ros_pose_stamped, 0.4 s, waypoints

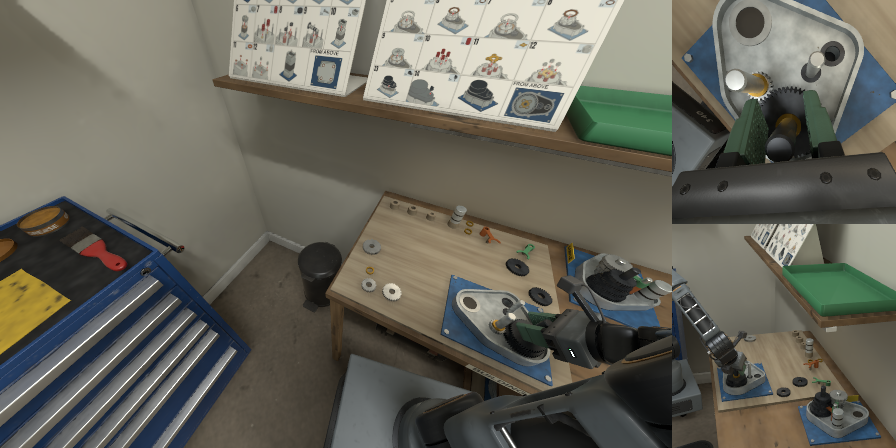R 308 -176 899, 41 43 -81, 73 -69 0, 36. Base. Camera 17 188 1408, 67 19 -72, 28 -96 0
pose: {position: {x: 0.3075, y: -0.1758, z: 0.8988}, orientation: {x: -0.872, y: -0.377, z: -0.287, w: 0.121}}
gripper: {position: 0.0361}
base: {forward: 0.0000, left: 0.0000, turn_left: 0.000}

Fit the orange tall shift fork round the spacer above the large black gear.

pose: {position: {x: 0.3235, y: -0.1743, z: 0.9630}, orientation: {x: -0.879, y: -0.368, z: -0.281, w: 0.116}}
base: {forward: 0.0001, left: 0.0000, turn_left: 0.000}
